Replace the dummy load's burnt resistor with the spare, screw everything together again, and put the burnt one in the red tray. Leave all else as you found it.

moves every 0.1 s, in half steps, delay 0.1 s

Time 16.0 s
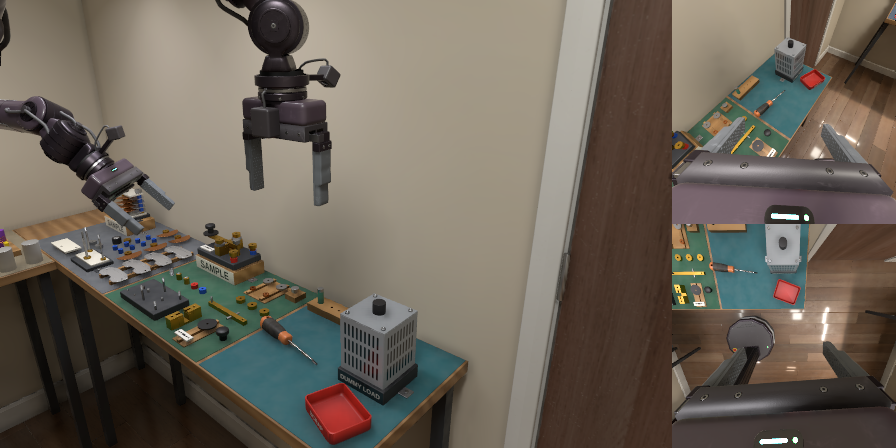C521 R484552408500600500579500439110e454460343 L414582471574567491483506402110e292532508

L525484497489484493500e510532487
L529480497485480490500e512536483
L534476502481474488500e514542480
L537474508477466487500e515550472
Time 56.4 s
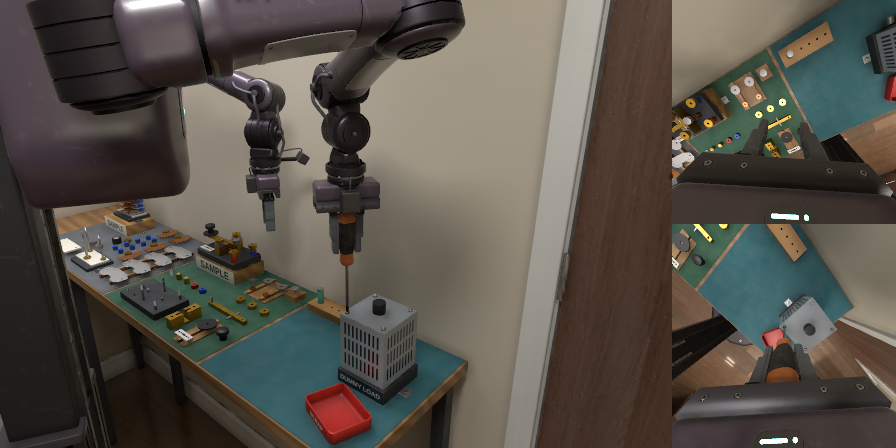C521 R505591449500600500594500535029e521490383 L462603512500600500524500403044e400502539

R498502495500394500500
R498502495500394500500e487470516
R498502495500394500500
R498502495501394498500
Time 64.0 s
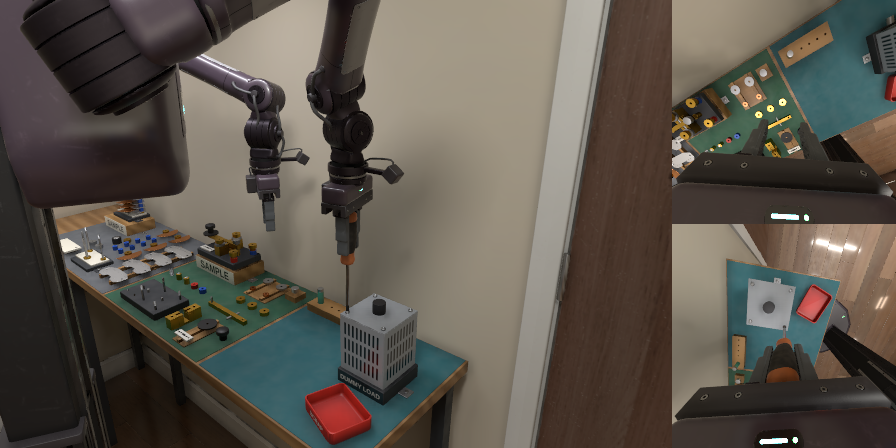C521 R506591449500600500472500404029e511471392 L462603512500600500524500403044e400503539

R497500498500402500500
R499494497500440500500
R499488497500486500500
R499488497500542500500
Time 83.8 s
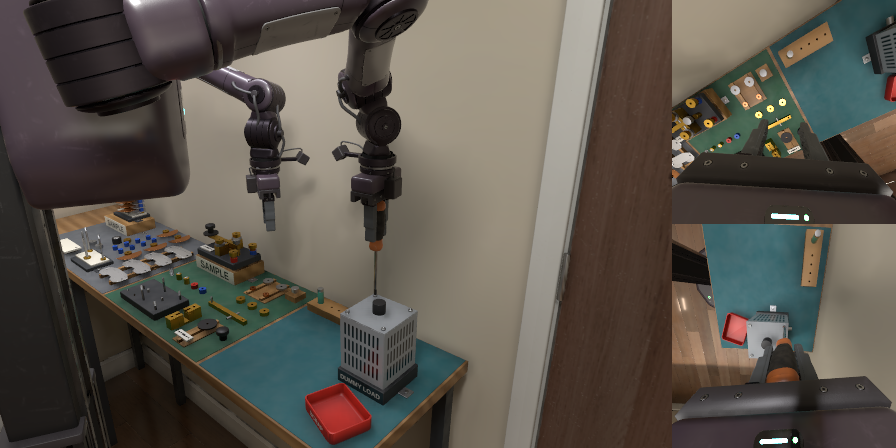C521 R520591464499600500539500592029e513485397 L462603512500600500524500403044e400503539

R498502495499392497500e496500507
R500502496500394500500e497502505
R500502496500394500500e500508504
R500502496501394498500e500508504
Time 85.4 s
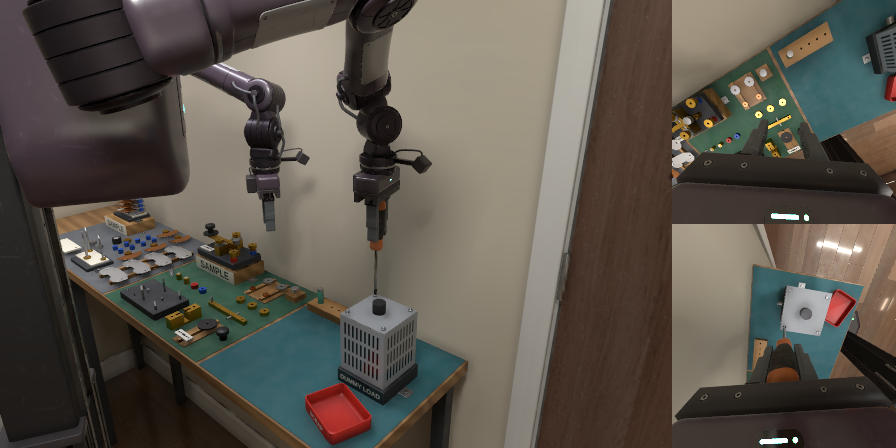C521 R521591465500600500472500404029e510482400 L462603512500600500524500403044e400503539

R497494496501440498500
R499488497500486500500
R499488497500542500500
R498494495500586500500
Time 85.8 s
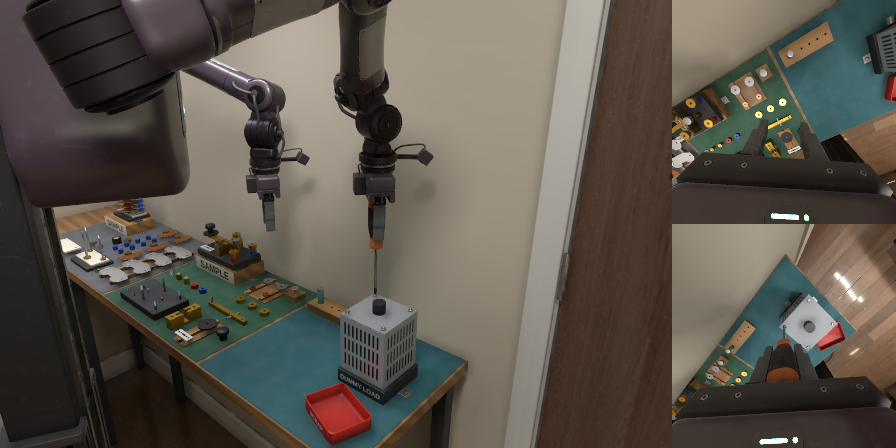C521 R521590465500600500502500400029e510480400 L462603512500600500524500403044e400503539

R498498495502602501500
R500498496502606501500
R498498495500606500500
R498498495500606500500
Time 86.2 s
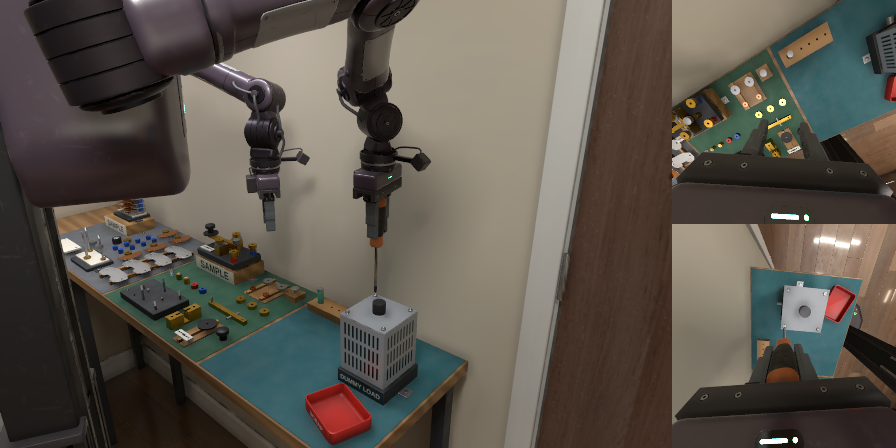C521 R521589465500600501431500428029e514487396 L462603512500600500524500403044e400503539

R497498496500606500500
R497498496500606500500
R496498495500606500500e503522499
R498498495500606500500
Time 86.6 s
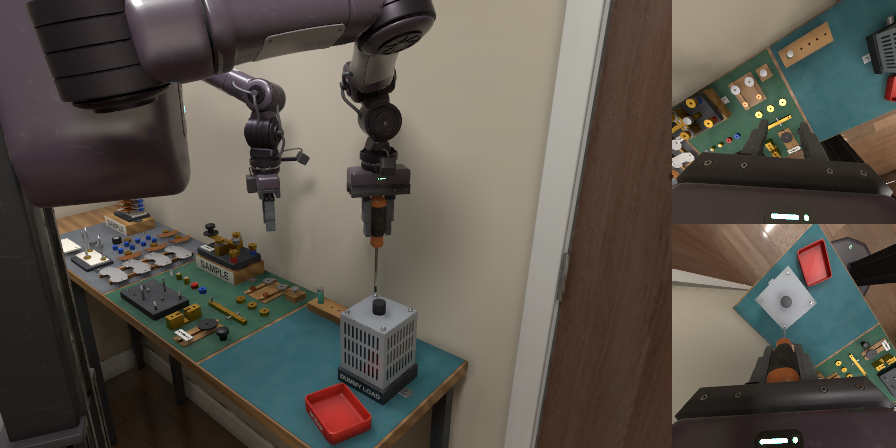C521 R521589464500600500400500501029e516493394 L462603512500600500524500403044e400503539

R498498495500606500500e503514499
R496498495500604500500e498500503
R497498498500604500500e497502505 Le508496502
R495498497500606500500e497504505
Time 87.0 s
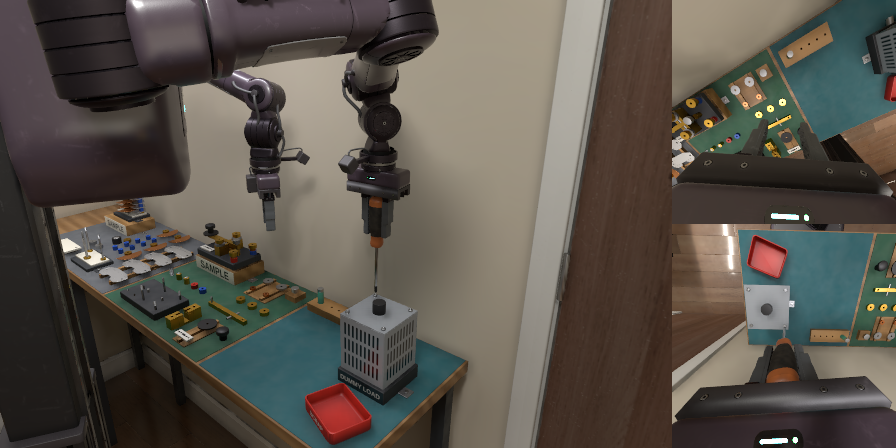C521 R520590464500600500432500574029e516495394 L462603512500600500524500403044e400503539

R497498496500606500500e496498507
R497500496500606500500e496500507
R497496498500606500500e495498509
R497498498500606500500e496504507
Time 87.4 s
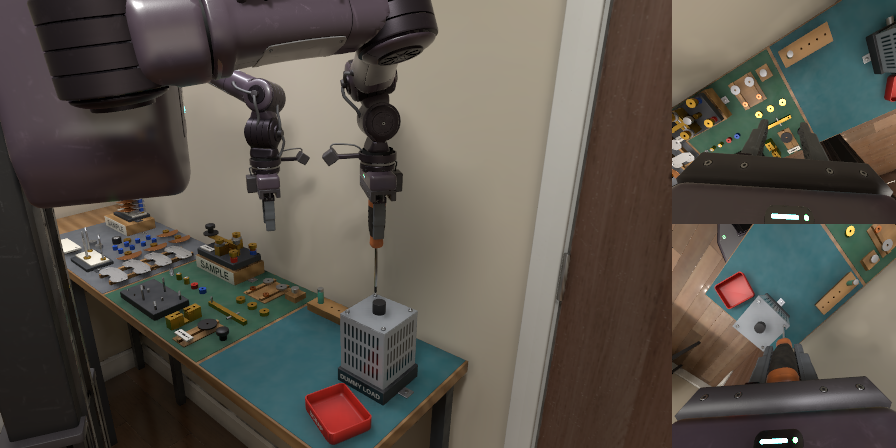C521 R520590464500600500508500600029e516494394 L462603512500600500524500403044e400502539

R498498499500606500500e496504507
R497498498500606500500e496504507
R498496499500606500500e496500507
R499498497500606500500e496500507
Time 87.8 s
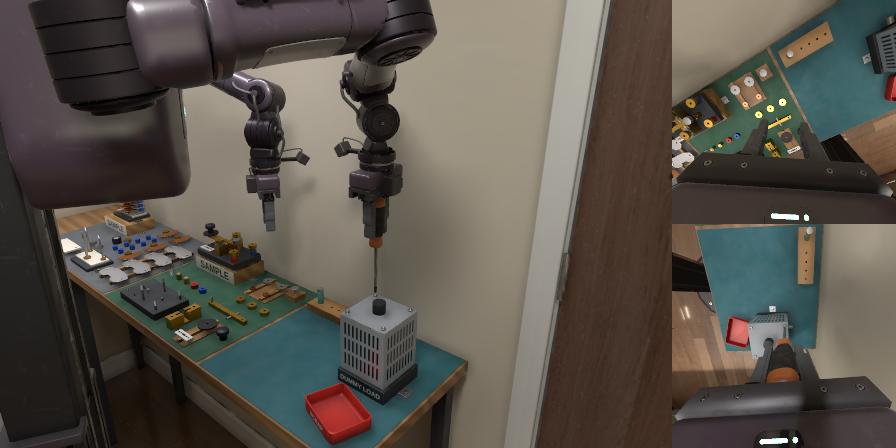C521 R520589465500600500578500563029e516494395 L462603512500600500524500403044e400503539

R499498497500606500500e496502507
R499498497502598501500e500506504
R497498496500560500500
R497500496500520500500
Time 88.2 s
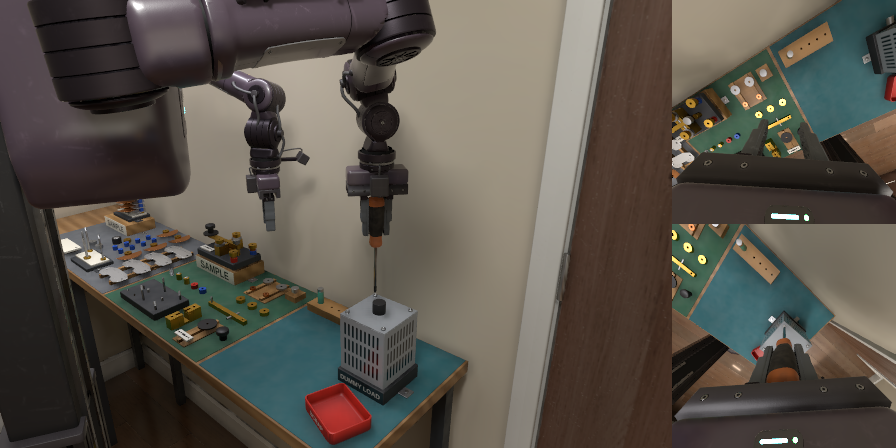C521 R520589465500600500600500493029e516495395 L462603512500600500524500403044e401501539

hold
hold
R497504496501496498500
R498512495501488498500
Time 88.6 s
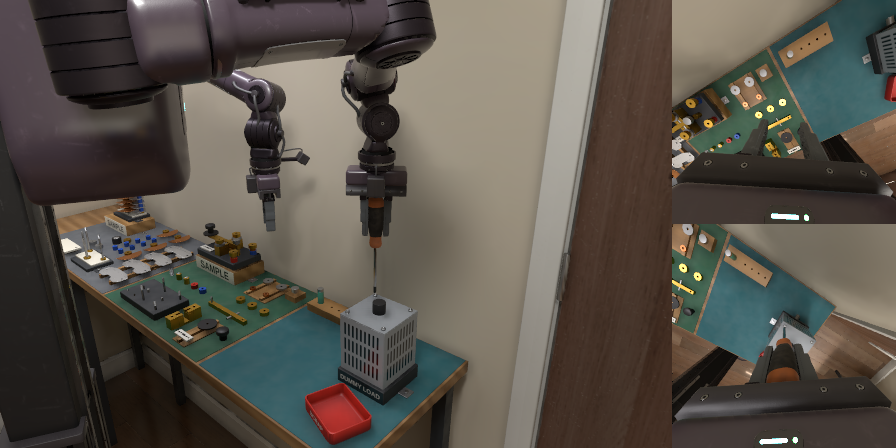C521 R520590465500600500599500490029e516495395 L462603512500600500524500403044e401502539

R498510495500452500500
R497502496500414500500
R497502496500396500500e488470514
R497502496500392500500
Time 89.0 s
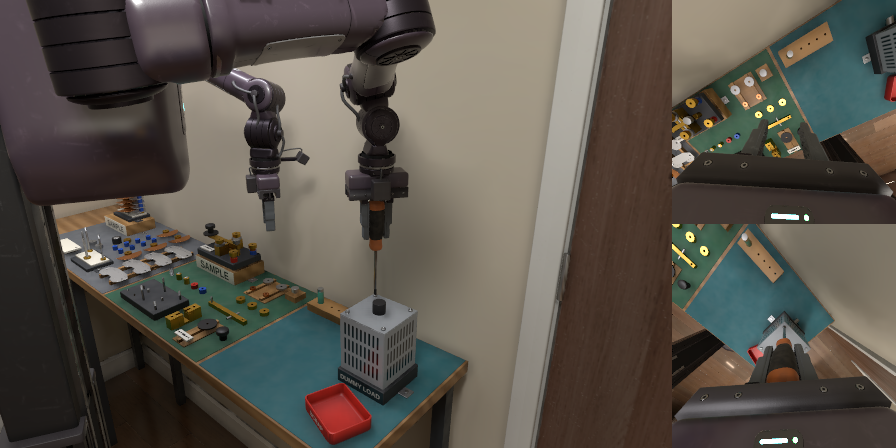C521 R520591465500600501594500535029e515491396 L462603512500600500524500403044e401502539

R497502496498394499500
R498502495499394497500
R498502495501392498500
R498502495500394500500e491486509
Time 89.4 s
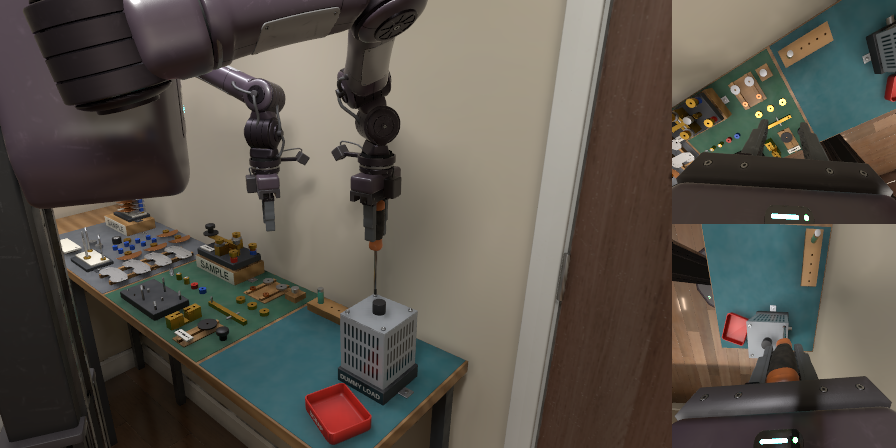C521 R520591464500600500539500592029e513485398 L461603512500600500524500403044e400502539

R500502496500394500500e496500507
R500502496500394500500e500508504
R500502496501394498500e500508504
R500502496501392498500e497502505
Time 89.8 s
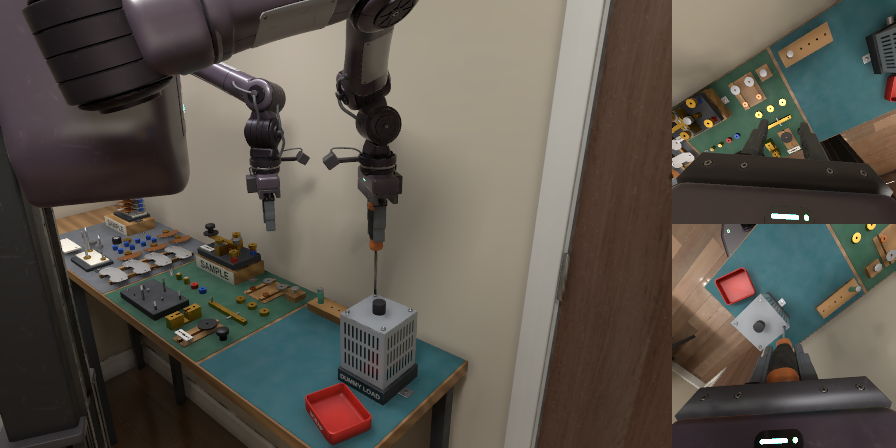C521 R520591464500600500460500592029e512485398 L462603512500600500524500403044e401502539

R500502496501394498500e497502505
R502502497500394500500e498504503
R501502498500394500500e500510504
R501502498501394498500e500508504
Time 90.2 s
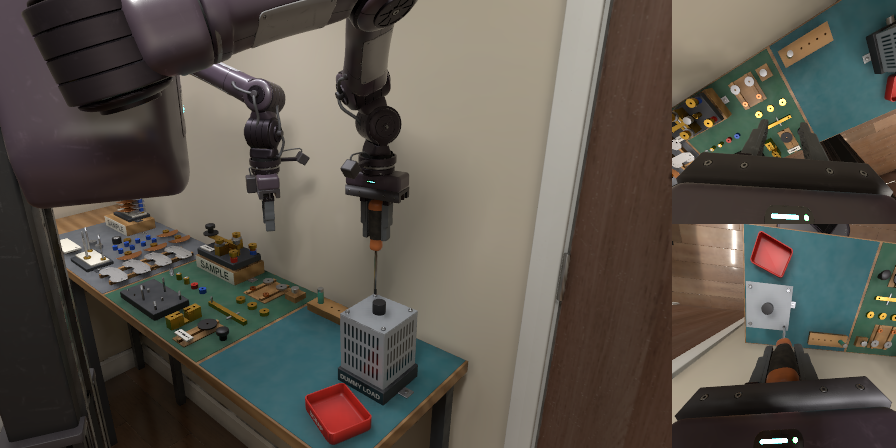C521 R520591464500600500406500533029e512485398 L462603512500600500524500403044e400502539

R499502497501394498500e497502505
R499502497501394498500e497504505
R499502497500394500500e497504505
R500502500500394500500e500508504
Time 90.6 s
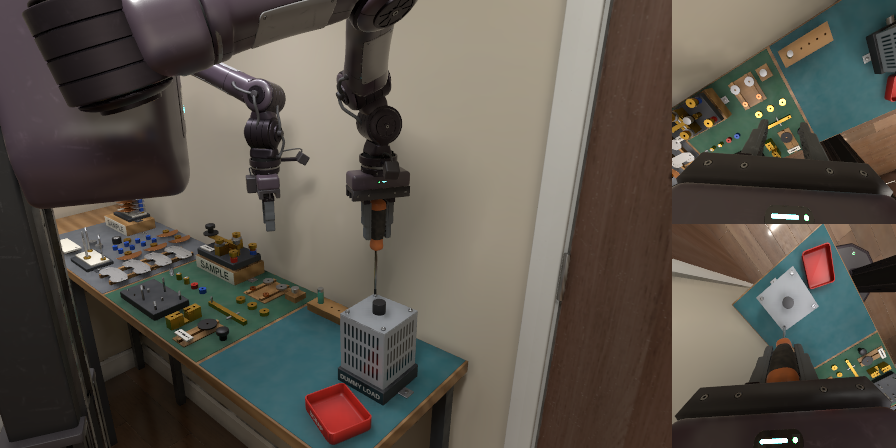C521 R521591464500600500411500455029e512484398 L462603512500600500524500403044e400503539

R498502499500394500500e500508504
R498502499501394498500e494496506
R497502498501392498500
R497500498500400500500
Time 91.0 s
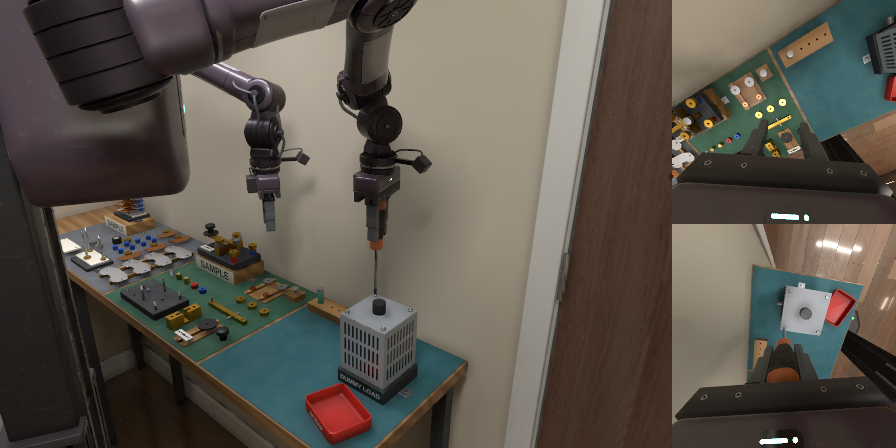C521 R521591465500600500471500404029e511482399 L462603512500600500524500403044e400502539

R498494499500438500500
R499486497500488500500
R499486497500542500500
R498494495500586500500
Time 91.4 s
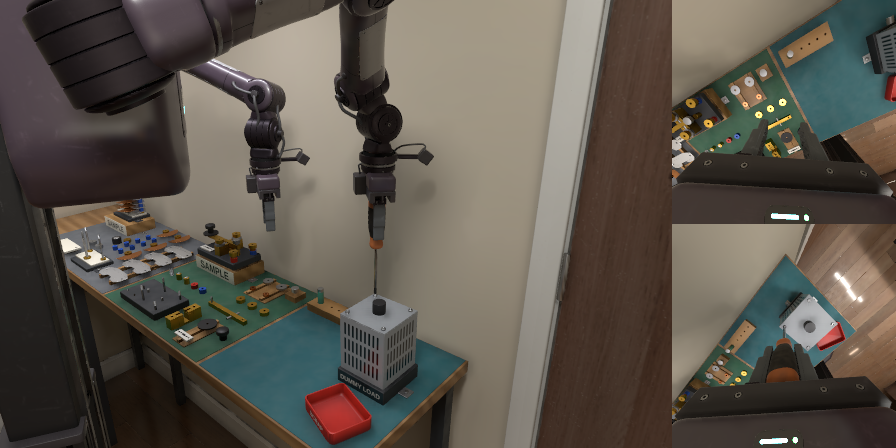C521 R521589465500600500502500400029e510480399 L462603512500600500524500403044e400502539

R499498493500604500500
R500498496501606498500
R498498495501606498500
R497498496502606501500
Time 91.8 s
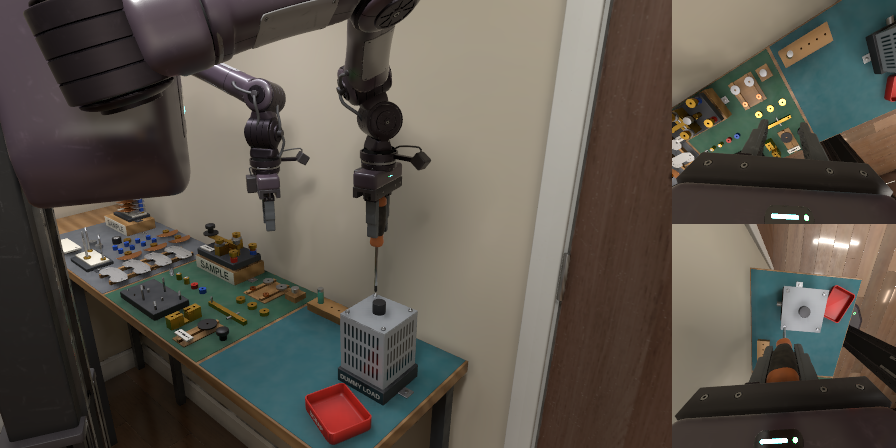C521 R521589465500600500431500428029e514487396 L462603512500600500524500403044e400502539

R497498496502606501500
R498498495500604500500
R497498494500604500500
R496500495500606500500e502520501
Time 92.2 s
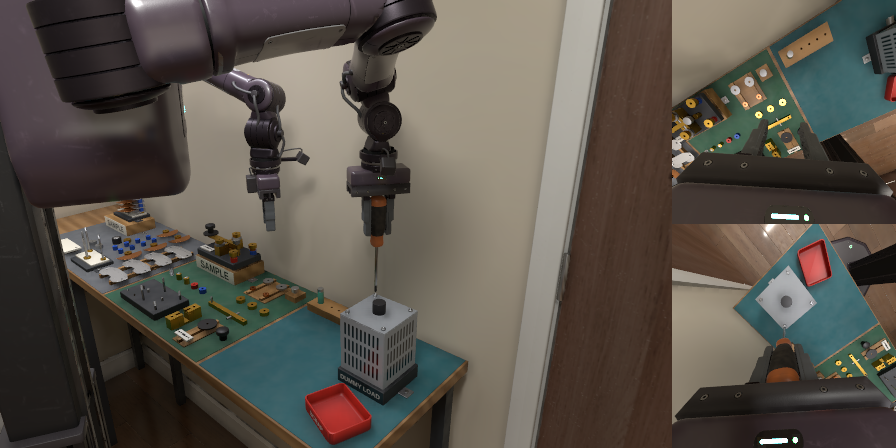C521 R521589464500600500400500501029e516494394 L462603512500600500524500403044e400502539

R497500496500606500500e496504507
R497498496500606500500e497498505
R495496497500606500500e498500503
R495498497500606500500e497500505
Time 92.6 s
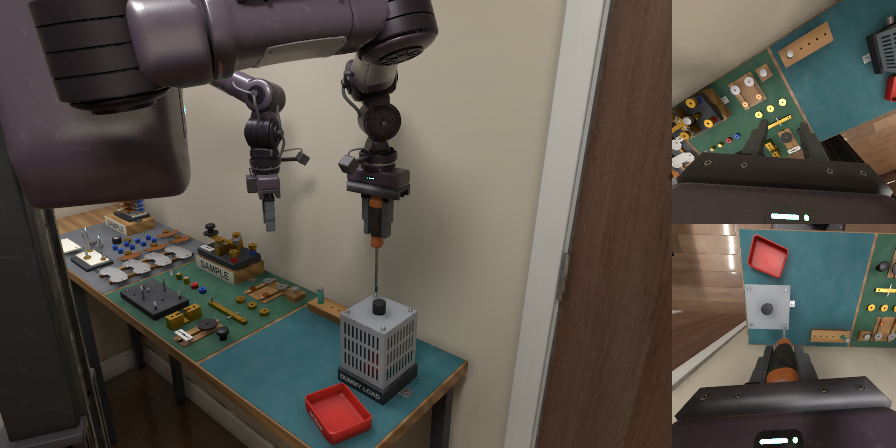C521 R520589464500600500433500574029e516494394 L462603512500600500524500403044e400502539

R497498496500606500500e496500507
R497498496500606500500e496500507
R497498498500606500500e497500505
R497498498500606500500e497500505
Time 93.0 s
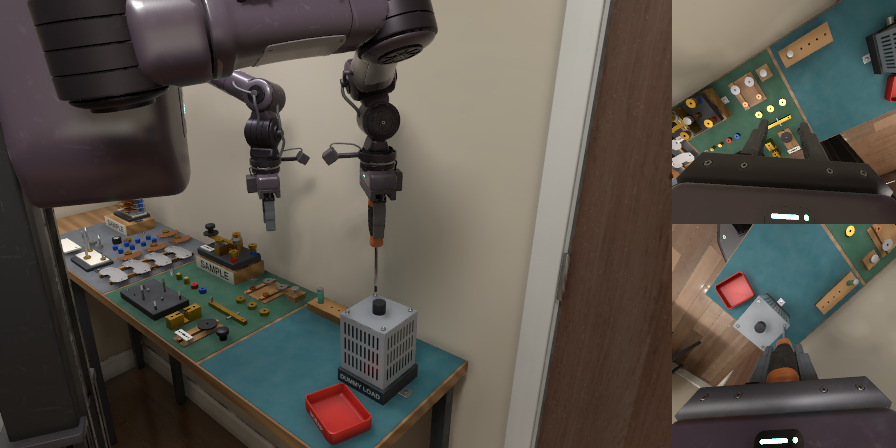C521 R520589464500600500508500600029e516494394 L462603512500600500524500403044e400503539

R498498499500606500500e500506504
R498498499500606500500e497504505
R499498497500606500500e497504505
R497498496500606500500e497504505
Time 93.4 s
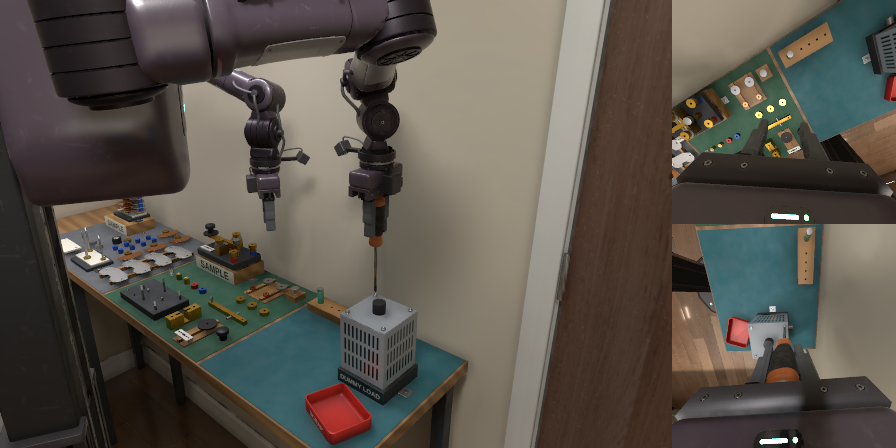C521 R520589464500600500578500563029e516495394 L462603512500600500524500403044e400503539

R499496497500606500500e496496507
R499500497500598500500
R498498499500560500500
R497498496500520500500
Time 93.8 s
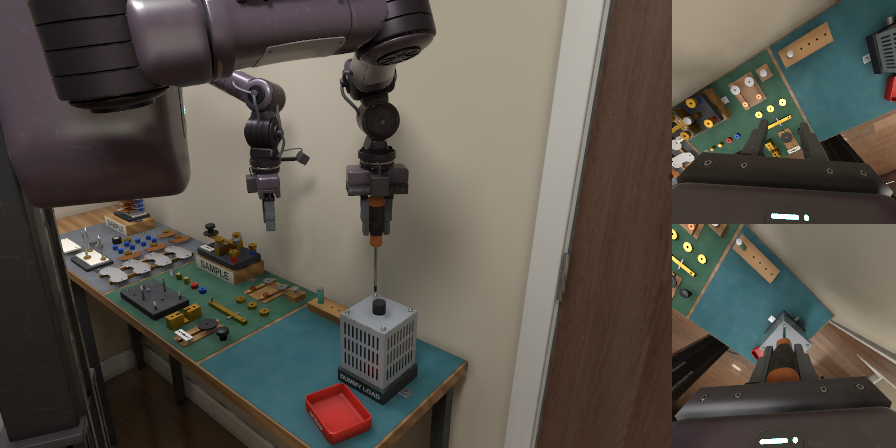C521 R520589465500600500600500493029e516496395 L462603512500600500524500403044e400502539

hold
hold
hold
hold
R499508497503496499500
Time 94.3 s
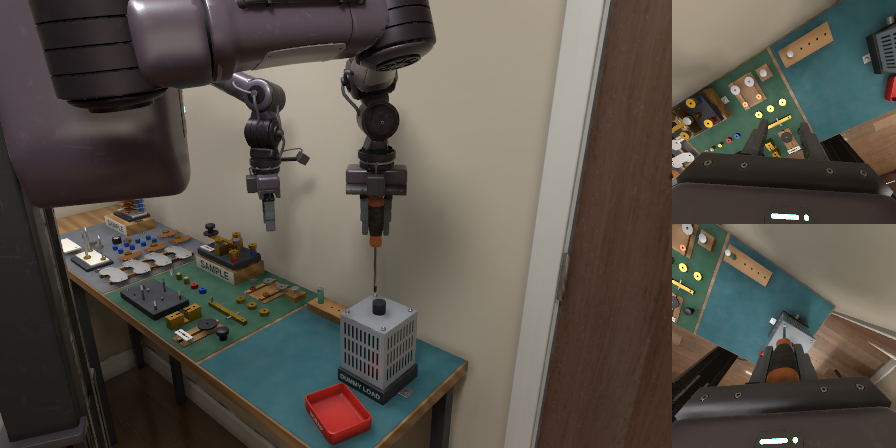C521 R520589465500600500599500490029e516496394 L462603512500600500524500403044e400502539

R499514497503488499500e497500505
R497510496500452500500e494490510
R497502496500412500500e490478515
R496502495500398500500
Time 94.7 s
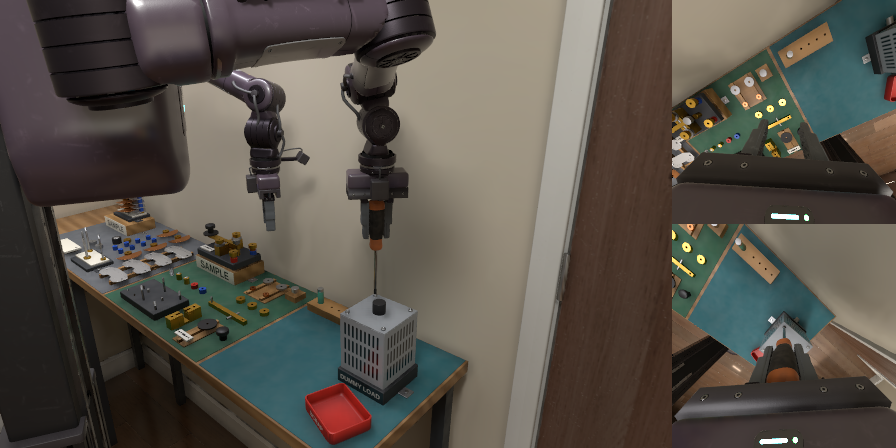C521 R520591465500600501597500526029e515493395 L462603512500600500524500403044e401502539

R496502495501396498500
R497502496499394497500
R498502495498392499500e483470518
R498502495500394500500
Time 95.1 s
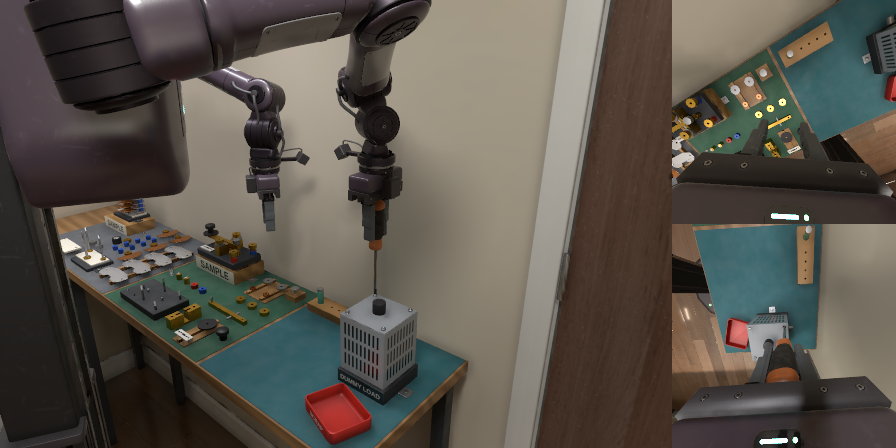C521 R520591464500600500548500588029e513487397 L462603512500600500524500403044e400502539

R498502495501394498500e491484509
R498502495501394498500e496500507
R500502496500394500500e498504503
R502502497500394500500e500510504
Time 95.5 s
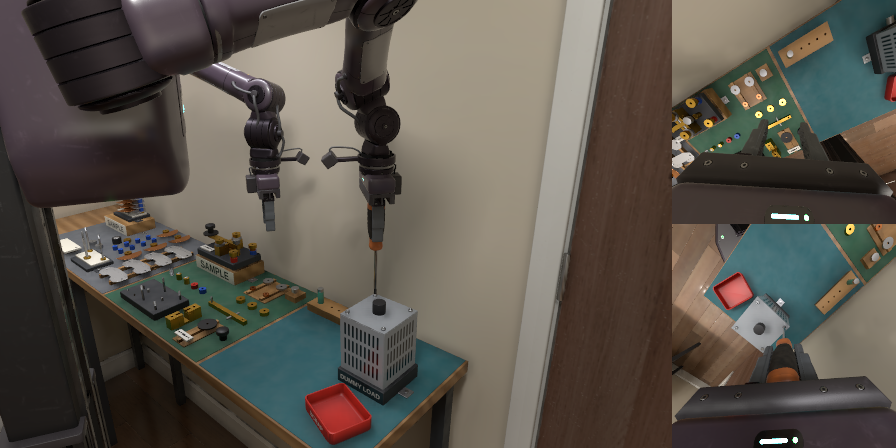C521 R520591464500600500469500595029e512484398 L462603512500600500524500403044e401502539

R502502497500394500500e500508504
R500502496501396498500e497502505
R499502497501396498500e497504505
R501502498501394498500e499508506
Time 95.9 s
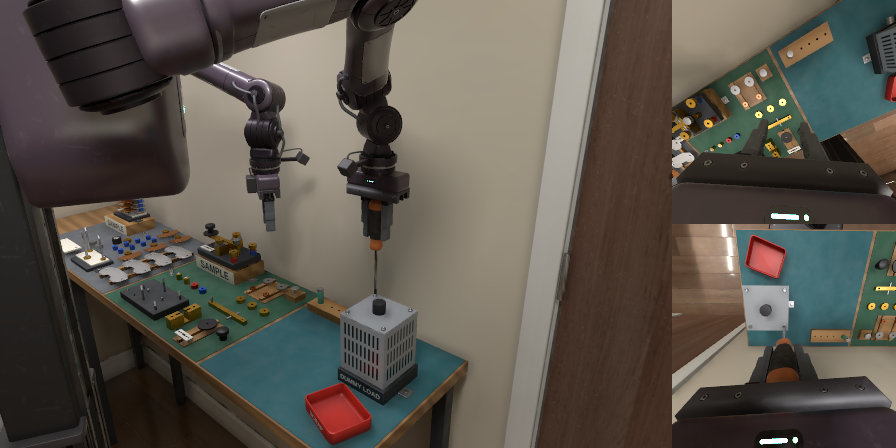C521 R520591464500600500410500543029e512484398 L461603512500600500524500403044e400503539

R501502498501394498500e499506506
R501502498501394498500e498504503
R501502498501394498500e498504503
R501502498501396498500e500508504
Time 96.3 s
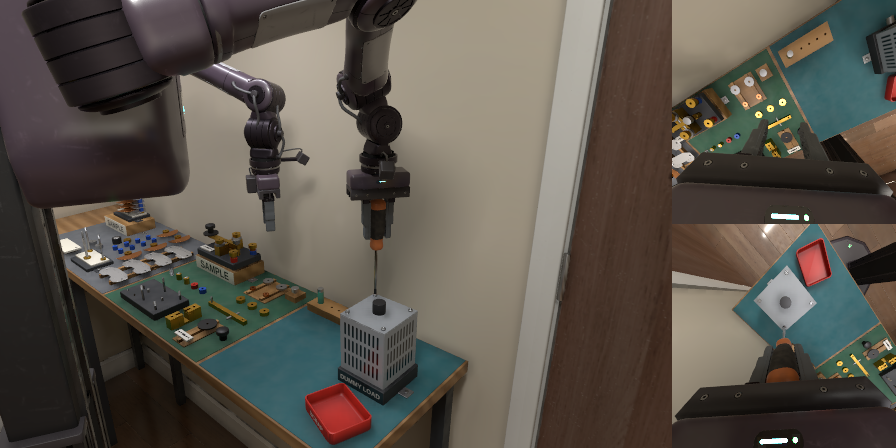C521 R521591464500600500407500463029e512484398 L462603512500600500524500403044e400502539

R498502499501396498500e500508504
R498502499501394498500
R498502499500394500500e486484513
R498502499500394500500
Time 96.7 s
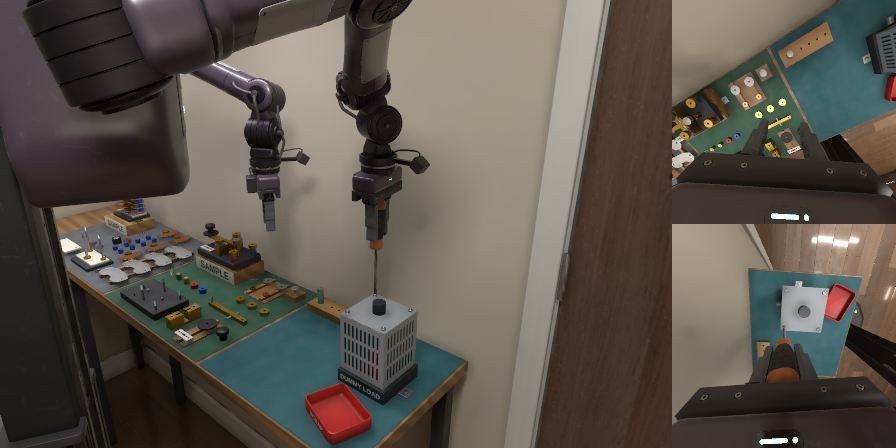C521 R521591465500600500462500407029e511482399 L462603512500600500524500403044e401502539

R497500498501402498500
R497494498501440498500
R498488499500486500500
R499488497500536500500
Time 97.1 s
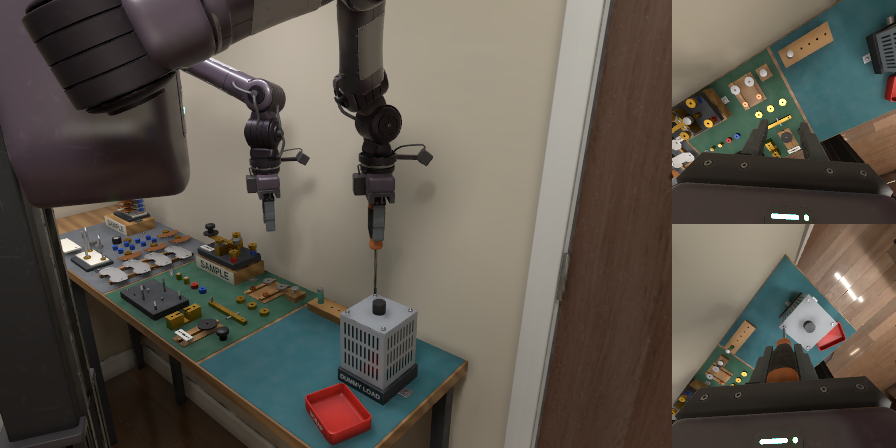C521 R520590465500600500507500400029e508478401 L462603512500600500524500403044e400502539

R500492496500574500500
R498496495502588501500
R498498495502590501500
R498500495500592500500
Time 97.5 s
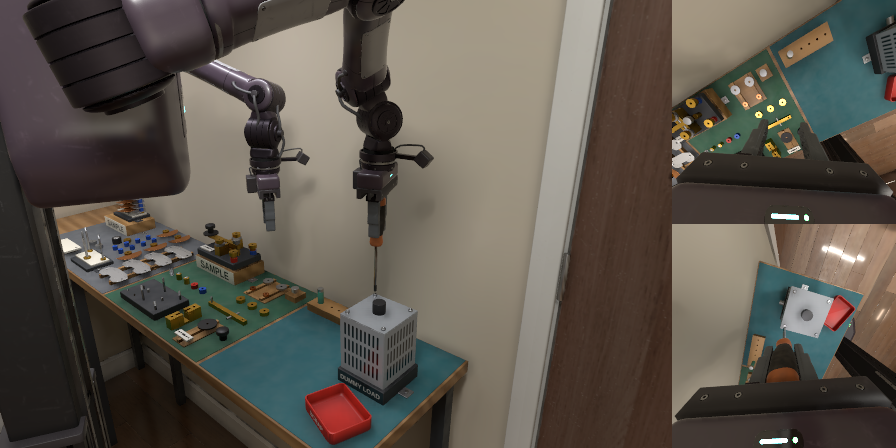C521 R521589465500600501447500415029e512483398 L462603512500600500524500403044e400502539

R499498497500592500500
R497498496500590500500
R497498494500590500500
R498498495500592500500
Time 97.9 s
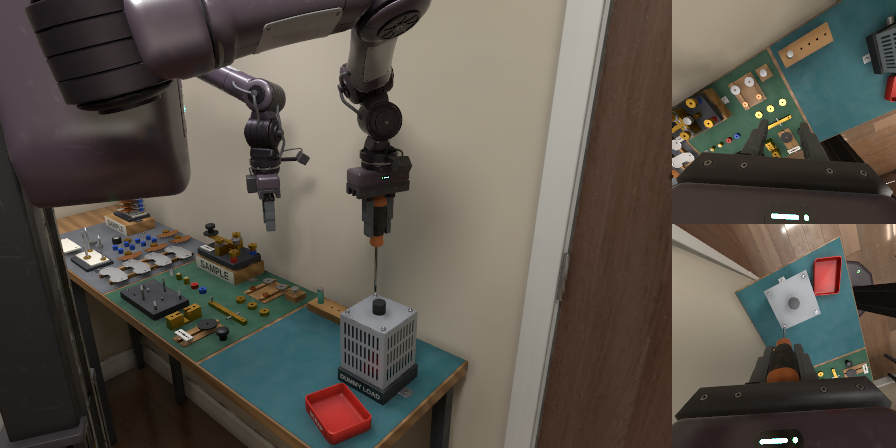C521 R521589464500600500405500470029e515489395 L462603512500600500524500403044e400502539

R497498496500584500500e503518499
R497500496500552500500
R497498496
hold
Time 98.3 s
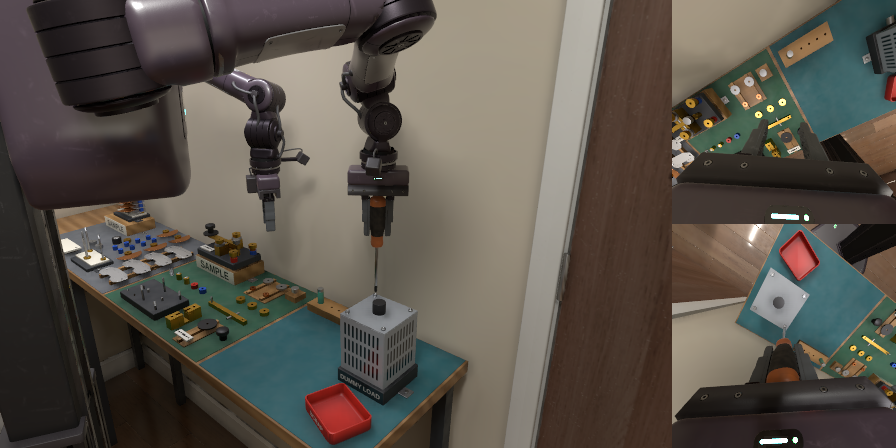C521 R521589464500600500401500510029e515491395 L462603512500600500524500403044e400503539

hold
R497506496500498500500
R499514497500492500500
R499510497500472500500
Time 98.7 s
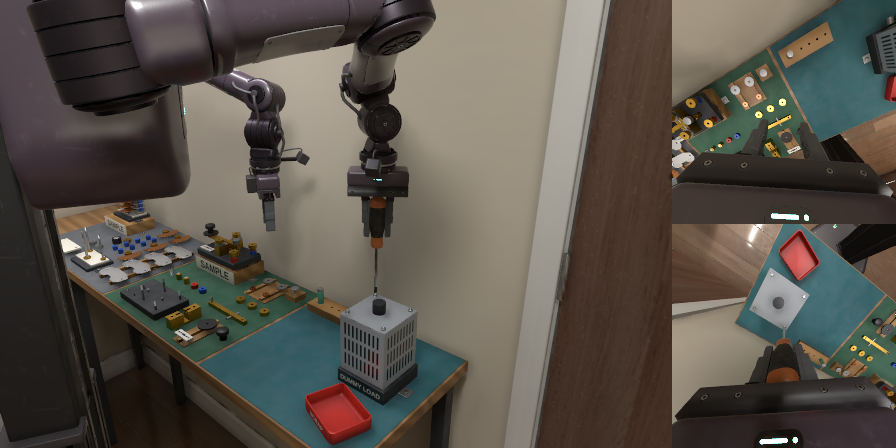C521 R521591464500600500400500507029e515492395 L462603512500600500524500403044e400503539

R499502497501454498500
R499502497501446498500
R499500497501448498500
R499494497500468500500
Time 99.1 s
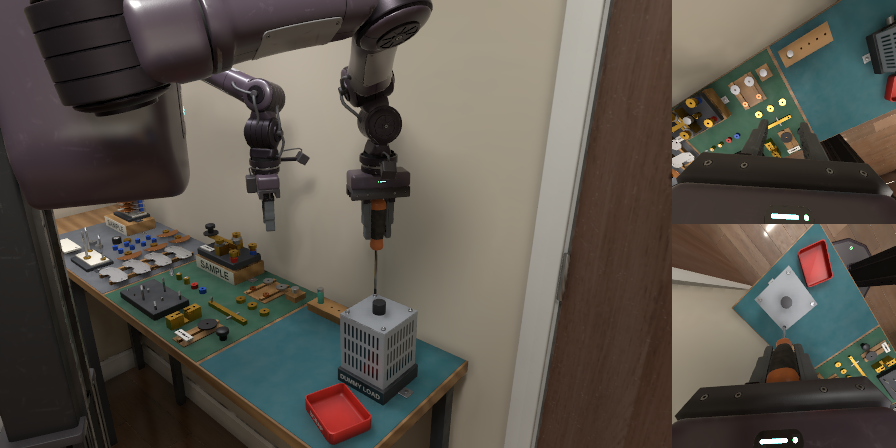C521 R521591464500600500404500471029e514489396 L462603512500600500524500403044e400503539

R499486497500496500500
R499484497500544500500
R498488495500586500500
R498490492500604500500
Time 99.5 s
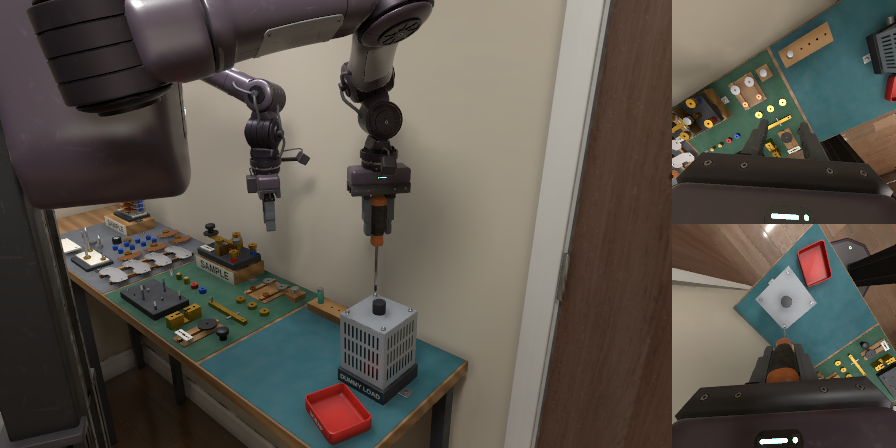C521 R521588464500600500400500500029e515490395 L462603512500600500524500403044e400503539

R500492491500608500500
R507492488500608500500e505510496
R510492485500608500500e502494497
R512496482501608498500e504498493
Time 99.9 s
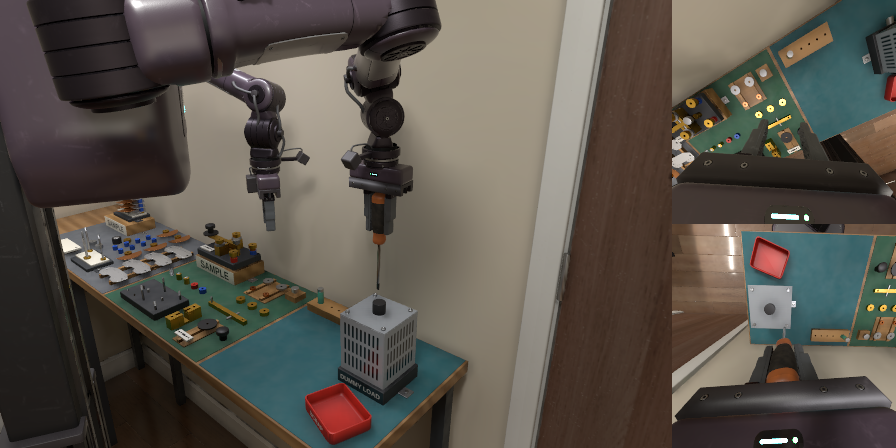C521 R522587462500600500433500574029e517492392 L462603512500600500524500403044e401502539

R515498476500608500500e506496485
R518498476502606501500e506496485
R523498476500606500500e506500485
R523496476500608500500e506508490
